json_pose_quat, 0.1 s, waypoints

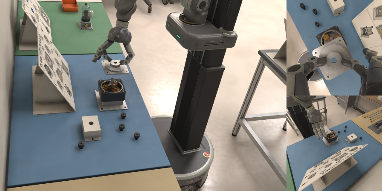R 467 43 182, 19 24 -95, 81 -59 1, 40, tips 0 -34 159, 30 95 176, 0 30 161, -30 99 175. Base. Camera 960 1364 1044, -37 -72 -59, -92 37 12
{"arm": {"position": [0.467, 0.043, 0.182], "rotation": [0.067, -0.881, -0.446, -0.141], "gripper": 0.040, "thumb": [0.000, -0.034, 0.159], "index": [0.030, 0.095, 0.176], "middle": [0.000, 0.030, 0.161], "ring": [-0.030, 0.099, 0.175]}, "base": [0.000, 0.000, 0.000]}

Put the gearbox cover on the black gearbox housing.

{"arm": {"position": [0.489, 0.098, 0.192], "rotation": [0.069, -0.881, -0.447, -0.142], "gripper": 0.026, "thumb": [0.000, -0.017, 0.151], "middle": [0.000, 0.007, 0.148], "ring": [-0.030, 0.098, 0.175]}}
